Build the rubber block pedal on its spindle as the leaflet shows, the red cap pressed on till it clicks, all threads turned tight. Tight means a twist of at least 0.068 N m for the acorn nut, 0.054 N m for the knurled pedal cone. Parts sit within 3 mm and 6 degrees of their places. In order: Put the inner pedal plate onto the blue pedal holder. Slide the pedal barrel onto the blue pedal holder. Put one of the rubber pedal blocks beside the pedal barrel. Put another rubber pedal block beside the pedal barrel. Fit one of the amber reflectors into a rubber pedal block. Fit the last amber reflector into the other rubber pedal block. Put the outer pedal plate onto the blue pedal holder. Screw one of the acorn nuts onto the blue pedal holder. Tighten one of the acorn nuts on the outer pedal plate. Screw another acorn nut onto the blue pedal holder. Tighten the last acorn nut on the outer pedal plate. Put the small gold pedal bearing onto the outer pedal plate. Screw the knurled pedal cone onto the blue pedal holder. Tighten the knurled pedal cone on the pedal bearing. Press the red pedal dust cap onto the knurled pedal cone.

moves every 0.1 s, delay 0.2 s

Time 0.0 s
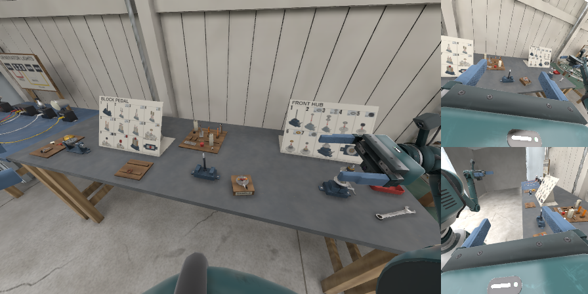C537 R564558311402507516516491598110e610602244 L421540287555508583584497445110e401610225

hold
B502499504
B508498513
B516495526
B525493539
B532491551
B538490560
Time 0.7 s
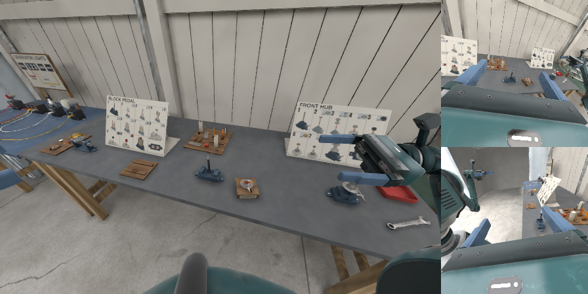C537 R564558311402507516516491598110e611602241 L421540287555507583584497445110e400610226

B543489568
B547488574
B549488577
B550488578
B549488577
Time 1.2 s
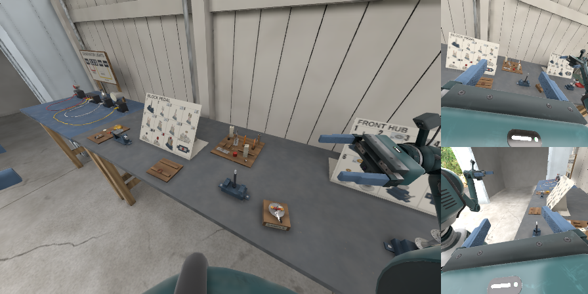C537 R564558311402507516516492598110e611602238 L421540287555508583584497445110e400610225

B546489573
B542489567
B537490559
B530492548
B523494537
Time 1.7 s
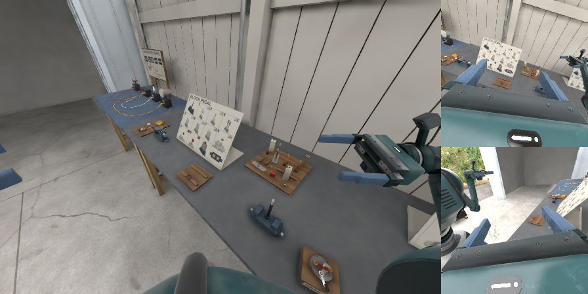C537 R564558311402507516515492598110e610602244 L421540287555508583584497445110e401610225

B515496525
B507498512
hold
hold
R504505507498502497500 L510509505500504501500 B500500500
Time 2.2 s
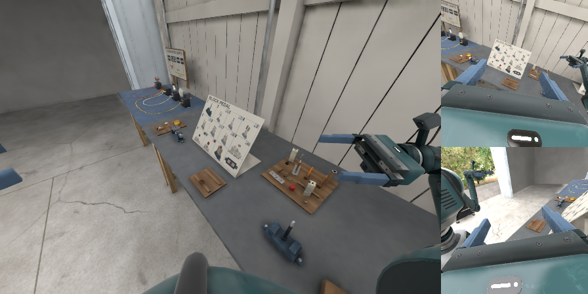C537 R564558311402507516515492598110e610602243 L421540287555508583584497445110e401610225

R508512517496504493500 L520519513499509502500
R512517525495505491500 L528527519499512504500
R514519528495506489466 L533531521498514504460
R515520529494507488500 L535533522498515504460
R515520529494508488500 L535533522498515504460
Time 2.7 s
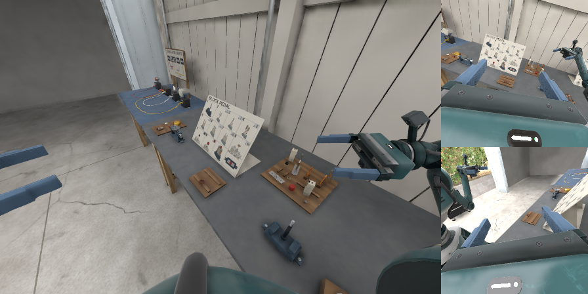C537 R567563317403516520519495598110e614599245 L428547292563510577577499437110e405613225

R516520529494508488500 L535534522498516505460
R516519529494508487500 L535534522499516505460
R516519529494508487500 L534534522499515505460e511503515
R516520529494507488500 L534534521498515505466e511502518
R516520529494507488500 L534534521498515505500
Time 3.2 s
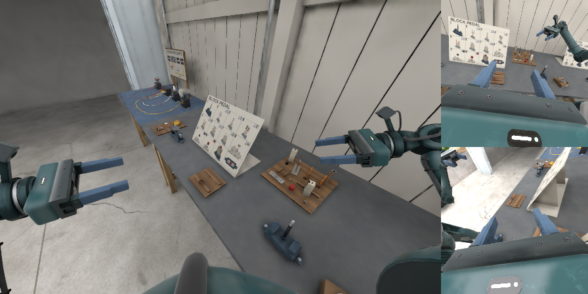C537 R575574334414542530533500594076e621589251 L448567305582519553554502416070e411616229

R515520529494507488500 L534534522498516505500
R515520529494508488500 L533534522498515504500
R517520529494508488500 L533534522498515504500
R518522531495507488500 L534536521498515505500e514496529
R519523533495507488500 L534537520499515505500e516496530
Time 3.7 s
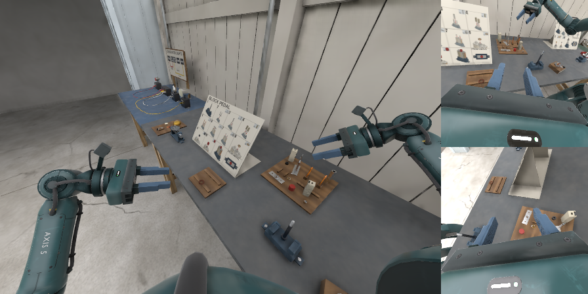C537 R584585349430562534545502589076e625578259 L466586317592527528529502404040e416616239

R517524532494507488500 L533538518499513504500e516496524
R515523528495507489500 L530539514499510504500e516498517
R512523524497504493500 L528539509
R510523521 L525539505500501501500
R507521518 L521534502
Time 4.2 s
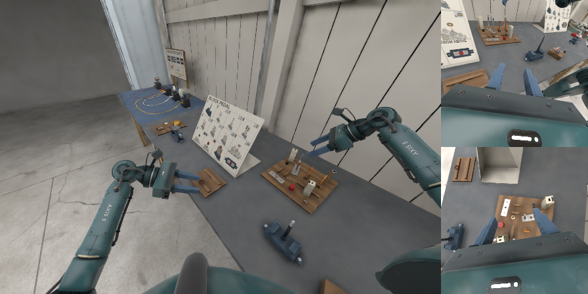C537 R594597365448578535556500583076e621574272 L483606326594534505505500400040e425614252

R505518515 L516527501
R503511509 L509514500
hold
L500500500
hold
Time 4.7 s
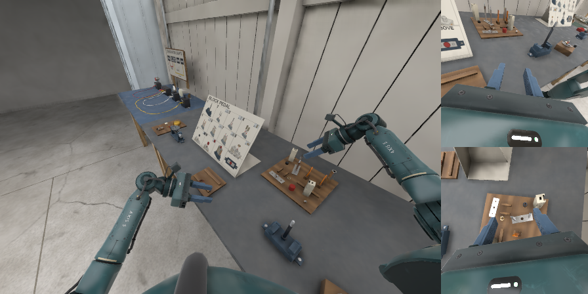C537 R597605372449579534556500583076e615576280 L491619327594534505506500400040e430616251

hold
hold
L499500501
R500500501
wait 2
R500499500
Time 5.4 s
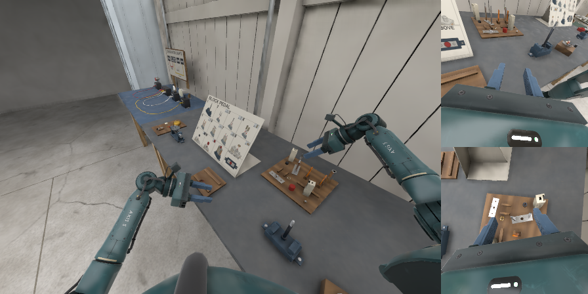C537 R597605372449579535556500583076e615576280 L491619327594534506506500400040e430616251

hold
R499504502
R498513506500501500500
R497520509
R497524510500501500500
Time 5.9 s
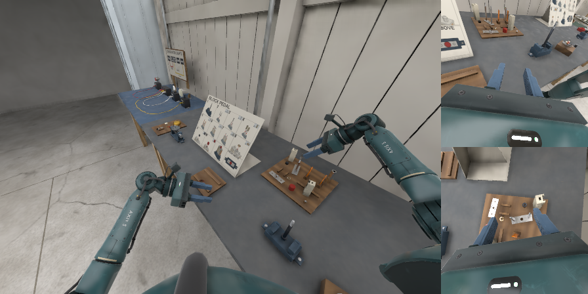C537 R597607373449579535556500583076e615576281 L491619327594534506506500400040e430616251

R498524508
R499521504
R500519501
R500518500
R500516500
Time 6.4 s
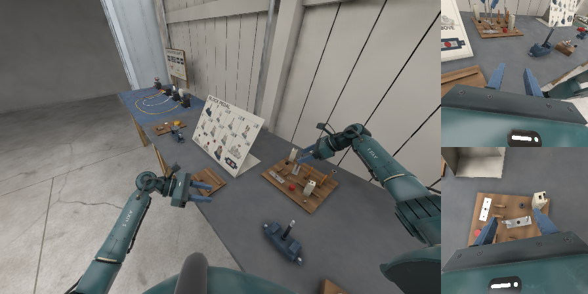C537 R596618377449579535557500582076e610579284 L491619327594534506506500400040e430616251

R500512500
R500508500
R500504500
hold
hold
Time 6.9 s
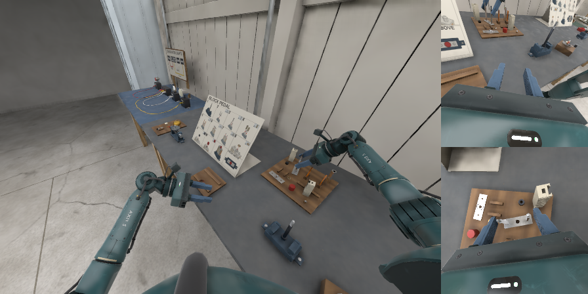C537 R596625377449579535557500582076e609581284 L491619327594534506506500400040e430616251

R500500500500500500460
R500500500500500500460
R500500500500500500460
R500499500500500500460
R500499500500500500460
R500499500500500500490
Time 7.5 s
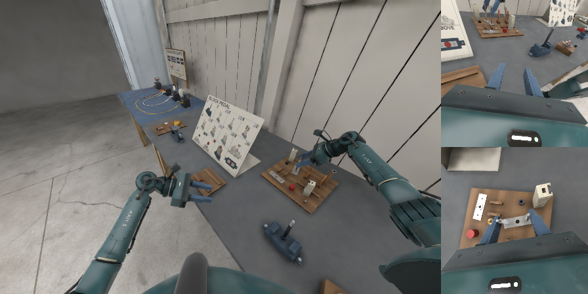C537 R596625377449579535557500582059e609582284 L491619327594534506506500400040e430616251

R500500500500500500490
R500500500500500500490
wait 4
R500484500
R500468500
R501454500
R500448499500501500500e506487502
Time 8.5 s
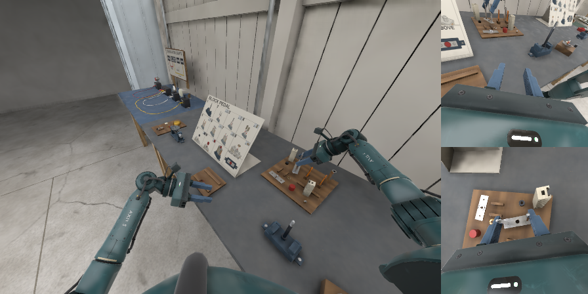C537 R595623377449579535557500582056e609581283 L491619327594534506506500400040e430616251

R497451498500502500500e506488501
R493459496500504500500
R485470493500510500500
R478479489500516500500
R474486486500519500500
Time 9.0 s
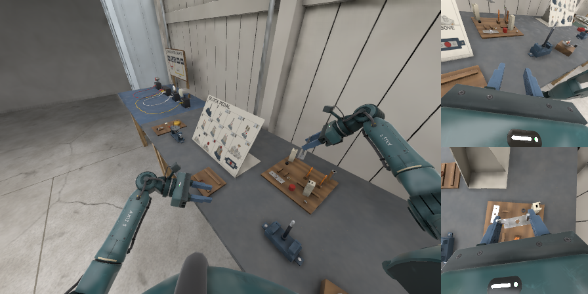C537 R594597375452579538562500579056e613574283 L491619327594534506506500400040e430616251

R473488485501519501500
R472489484501519501500
R472490484500520501500
R472490484500520501500
R470490483500519501500e495506504
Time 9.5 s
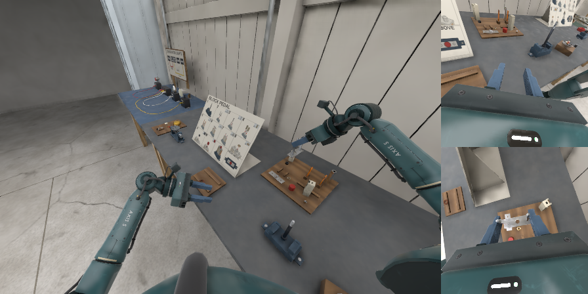C537 R580590368468579553585499553056e620575274 L491619327594534506506500400040e430616251

R469490482499519501500
R469491482499519501500
R470492482500520500500
R470493482500520500500
R470494482500519501500
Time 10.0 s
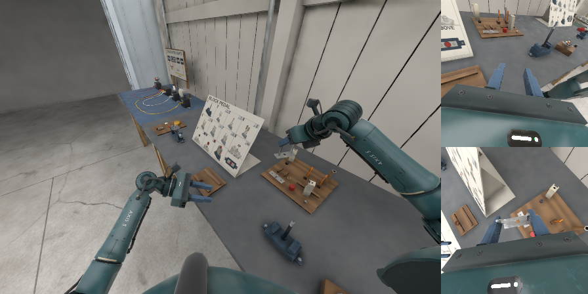C537 R564585358488579560598500521056e617577276 L491619327594534506506500400040e430616251

R469495481500519501500e475499528
R470496481500520500500e476490530
R470496481500519500500e474486531
R471497482500517501500e477474530
R473499483500516501500e486455529
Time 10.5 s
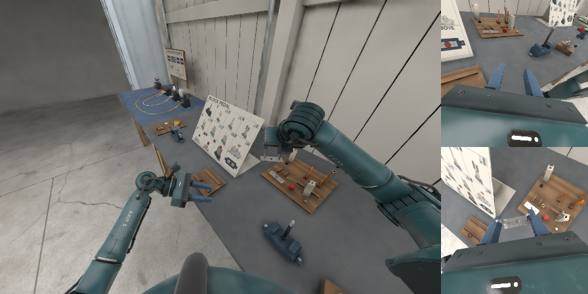C537 R548583349510578561599500484056e604578290 L491619327594534506506500400040e430616251

R473500483500516500500e487440529
R472500481499517500500e477435528
R469500479499518501500e463436526
R467500477499519501500e453445521
R470500478500518500500e452456515 Le502501500
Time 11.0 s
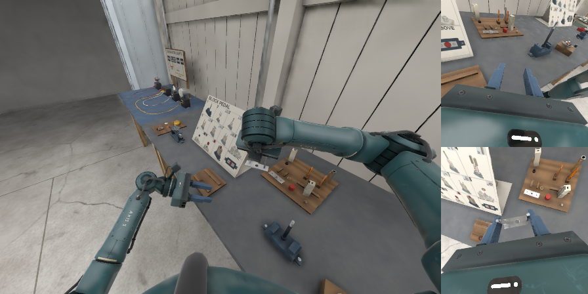C537 R533582339528578556589500455056e593555306 L491619327594534506506500400040e430616251

R475500483500515500500e460470509
R483500488500511500500e471481504
hold
R498500498
hold
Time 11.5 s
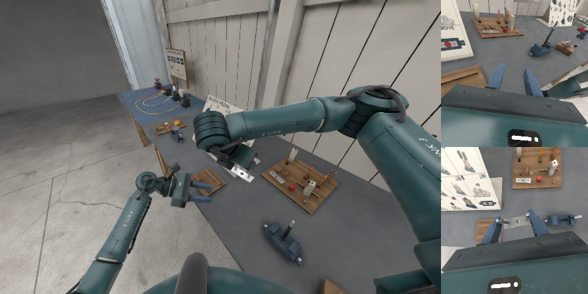C537 R520582330542578546574500433056e572534313 L491619327594534506506500400040e431616251

hold
B497499498
B487494490
B472488477
B459483466
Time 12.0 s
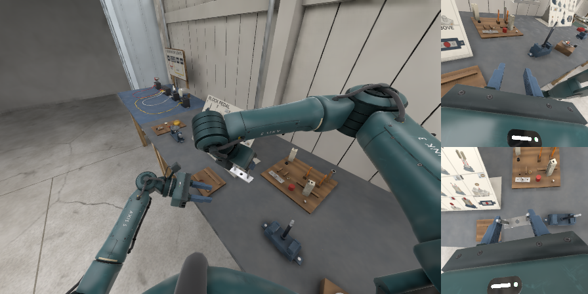C537 R520582330542578546574500433056e571533313 L491619327594534506506500400040e431616251

B451480460
B449480459
B455482463
B466487472
B481493484
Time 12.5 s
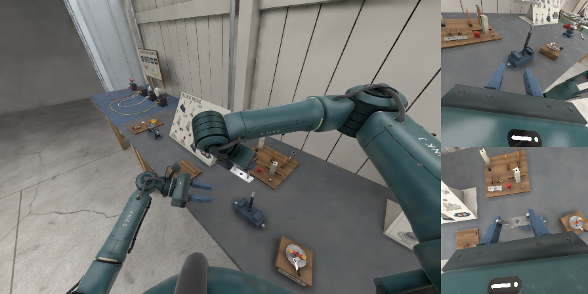C537 R520582330542578546574500433056e568533317 L491619327594534505506500400040e428616253

hold
hold
hold
hold
hold
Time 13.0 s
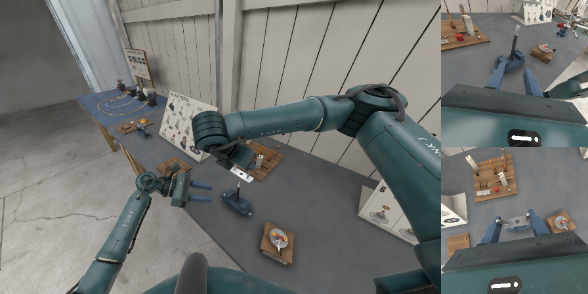C537 R520582330542578546575500433056e571533313 L491619327594534506506500400040e431616251

hold
hold
R494509501e493498501
R489517503500499500500e487495501
R490521503e488494501
R494518501e491493500
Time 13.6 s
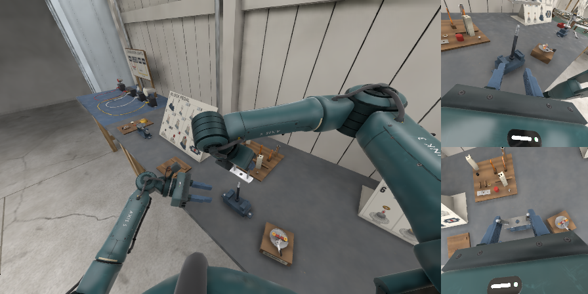C537 R519584330542578546574500433056e570533313 L491619327594534506506500400040e431616251

R498511500e496496500
Re500499500
hold
hold
hold
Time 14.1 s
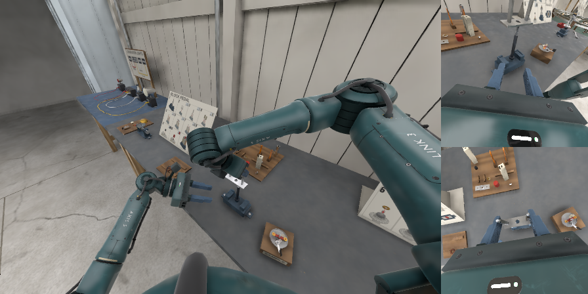C537 R516591331542578547575500434056e566531313 L491619327594534506506500400040e431616251

R501500500
R502500500e501495499
R503501500e501491498
R503501500500501500500e500490498
R503501499499501500500e500492498
R502501499e500491498
R503501499e501492498
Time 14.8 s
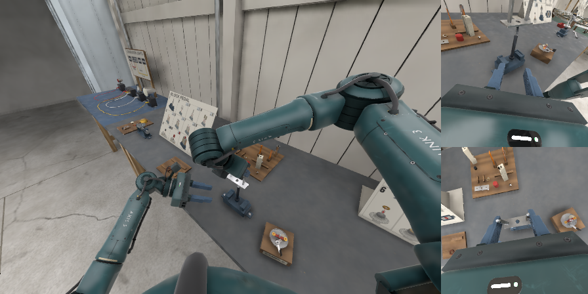C537 R517592331542578546575500434056e566528313 L491619327594534506506500400040e431616251

R503500500500501500500e500492498
R503502500e500494498
R501503500e499497499
R500504499
R500505499
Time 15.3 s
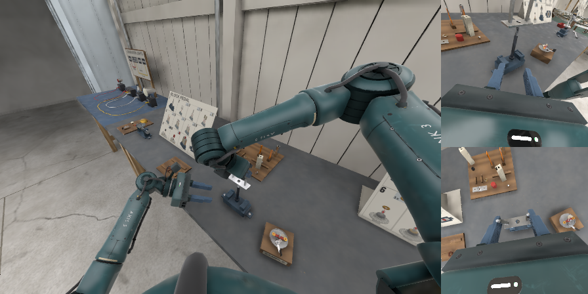C537 R519592331542579545574499433056e566524312 L491619327594534506506500400040e431616251

R500506500
R500505500
R500505500
R500505500
R500506500
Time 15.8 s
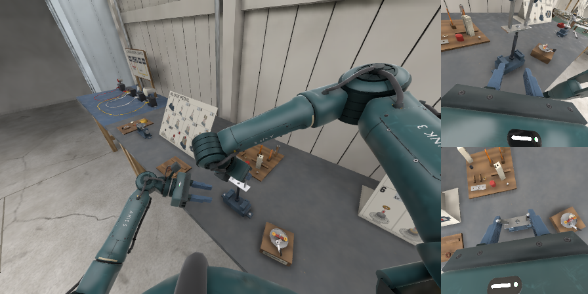C537 R519595330542579545574499433056e565525312 L491619327594534506506500400040e431616251

R500506500
R500505500
R500505500
R500505500
R500505500
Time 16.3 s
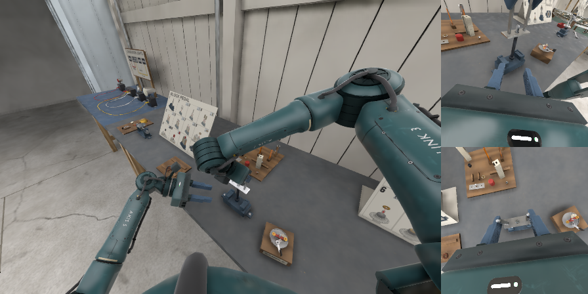C537 R519598330542579545574499433056e565527313 L491619327594534506506500400040e431616251

R500504500
hold
hold
hold
R500508500
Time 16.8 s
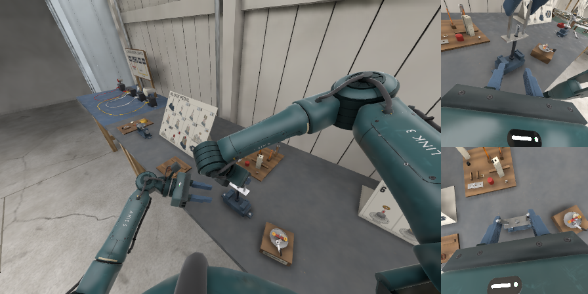C537 R519600331542579545574499433056e565528313 L491619327594534506506500400040e431616251

R500518500
R500526500
R500529499
R500526499
R500521499
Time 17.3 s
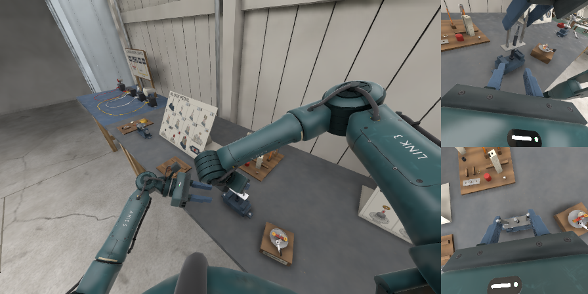C537 R519608331542578545574499432056e563532314 L491619327594534506506500400040e431616251

R500514500
R500508500
hold
R500500500500500500512
R500500500
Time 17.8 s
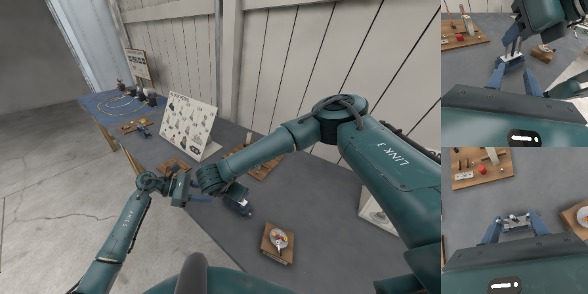C537 R519616330542578545574499432056e561539315 L491619327594534506506500400040e431616251

hold
hold
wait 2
R500487500
R500474500e506481498
R502465503500499501500e511476496
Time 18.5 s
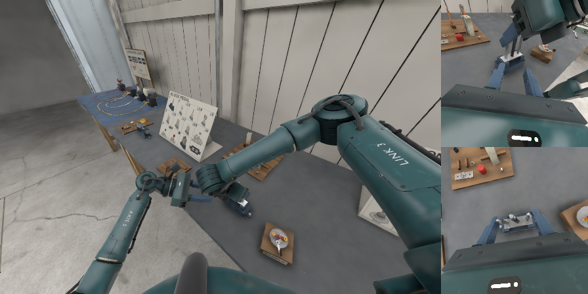C537 R519616330542578545574499432068e561539315 L491619327594534506506500400040e431616251

R506465508500497501500e517477494
R515476519500492503500e533484492
R524490530500486505470e548489488
R530498537500482506500
R532500539501481506500
